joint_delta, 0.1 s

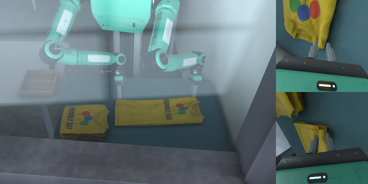R joints 70 7 -126 119 -161 85 30, 372 34 45, 55 14 -82, -80 -19 -57, 21. L joints 74 -6 138 133 155 88 -42, 279 447 47, 43 4 -90, -87 -24 -42, 24. Torso joints 685. Base. Camera 1554 274 1230, -72 -8 -69, -14 99 3

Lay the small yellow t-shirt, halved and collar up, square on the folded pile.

R515503518521543499482500 L526488473519439468529501 B500500500
